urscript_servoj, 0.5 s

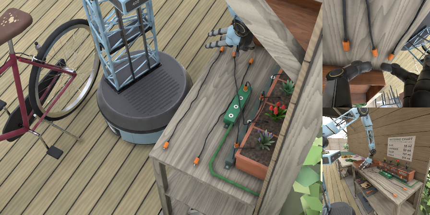R joints -8 48 14 118 9 29 153, 506 238 58, -29 17 -94, -78 -61 13, 20, tips 0 -23 158, 30 125 157, 0 21 160, -30 125 157. Torso joints 598. Camera 1364 -739 1506, -47 29 -83, 62 78 -8
servoj([-0.1353, 0.8310, 0.2483, 2.0517, 0.1627, 0.5106, 2.6735])
rq_move(222)
set_thumb([0.000, -0.023, 0.158])
set_index([0.030, 0.125, 0.157])
set_middle([0.000, 0.021, 0.160])
set_ring([-0.030, 0.125, 0.157])
set_torso([0.598])

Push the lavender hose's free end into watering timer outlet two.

servoj([-0.1350, 0.8515, 0.2444, 2.0359, 0.1595, 0.5036, 2.6604])
